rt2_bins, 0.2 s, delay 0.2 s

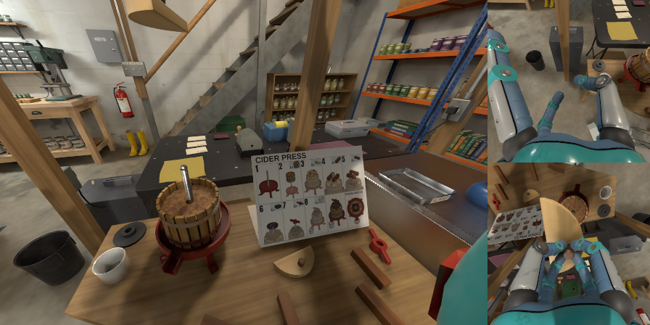R 495 -129 1321, -2 -3 -100, 99 17 -2, 13, tips 0 -13 123, 13 0 123, 0 13 123, -13 0 123. L 478 370 1130, 76 -28 -59, 14 -81 57, 27, tips 0 20 123, 96 0 109, 0 -21 123, -96 0 109. Base. Head -36 30. Camera 149 -53 1231, 70 -51 -50, -59 -81 0

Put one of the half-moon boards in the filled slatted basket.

0 134 125 126 128 128 98 255 128 128 128 128 128 128 128 128 128 128 128 128 128 128 128 128 128 128 200 128 128 128 128 128 128 128 128 128 128 128 128 128 128 128 128 128
